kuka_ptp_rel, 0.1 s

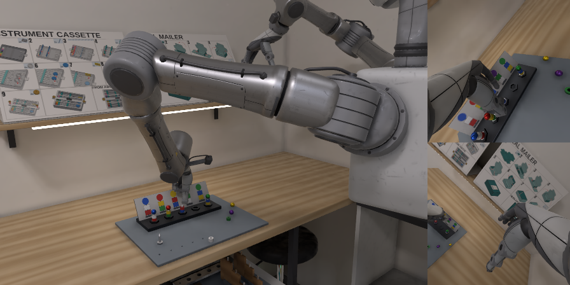R joints 102 65 -56 106 -95 97 -117, 545 -138 452, 0 0 -100, 100 0 0, 104, tips 9 -10 133, 25 112 135, 7 113 135, -11 113 131. L joints 98 54 -132 108 9 -14 104, 636 130 65, 1 -2 -100, -76 64 -2, 12, tips 16 -31 122, 18 -71 123, 7 -47 80, -11 -43 71. Torso joints 747. Base. Camera -158 824 497, 67 -70 -23, -73 -69 -2

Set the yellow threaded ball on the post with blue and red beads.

R: PTP_REL {A1 -0.04, A2 -0.15, A3 -0.09, A4 0.00, A5 -0.12, A6 -0.03, A7 0.10}
L: PTP_REL {A1 -1.28, A2 -1.69, A3 4.11, A4 3.60, A5 6.48, A6 -10.56, A7 1.68}
SET_torso({t1 1.0})
